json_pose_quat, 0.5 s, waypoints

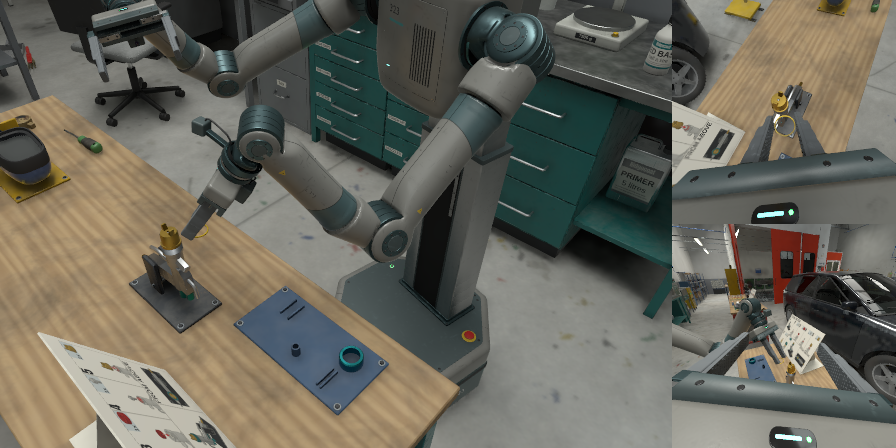R 670 -161 464, 22 96 -19, 96 -25 -15, 128. L 703 69 242, 39 -42 -82, -72 -69 0, 38. Base. Camera 921 822 889, -44 -61 -66, -82 58 1
{"right": {"position": [0.670, -0.161, 0.464], "rotation": [0.434, -0.640, -0.433, -0.464], "gripper": 0.128}, "left": {"position": [0.703, 0.069, 0.242], "rotation": [0.119, 0.878, -0.374, 0.275], "gripper": 0.038}, "base": [0.000, 0.000, 0.000]}

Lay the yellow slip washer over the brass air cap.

{"right": {"rotation": [0.434, -0.640, -0.433, -0.463]}, "left": {"position": [0.749, 0.031, 0.254], "rotation": [0.121, 0.873, -0.383, 0.277], "gripper": 0.035}}
